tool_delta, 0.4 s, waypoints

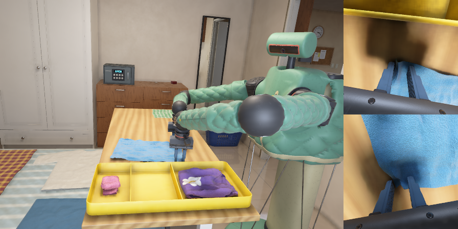R 63 532 1259, -1 100 0, -100 -1 -3, 27. L 75 532 1043, -1 100 0, -100 -1 -3, 26. Base. Camera 546, 2 28 96, 100 -7 0

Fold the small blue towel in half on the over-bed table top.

R500500502501500500494 L500499502500500500494 B500500500
